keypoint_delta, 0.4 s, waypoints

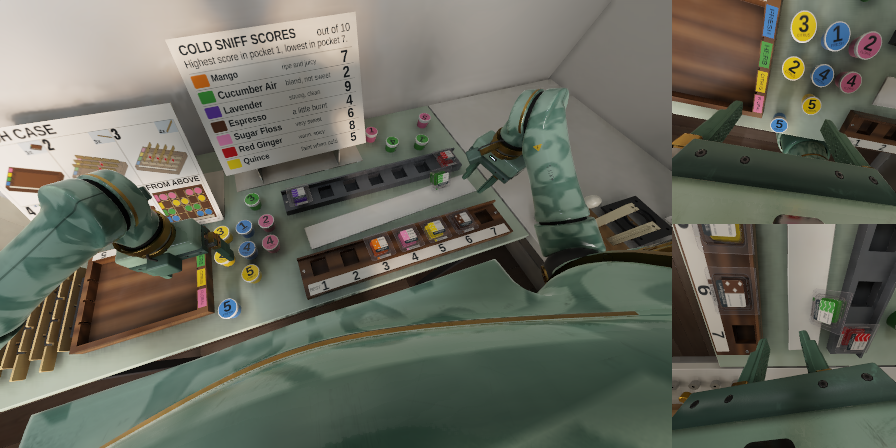R 367 471 374, 3 100 6, -54 -3 84, 42. L -274 431 138, 0 100 0, 95 0 30, 110. Base. Camera 573, 0 89 46, 100 0 0

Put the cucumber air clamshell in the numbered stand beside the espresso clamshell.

R486506495529497547489498507 L500500500 B500500500
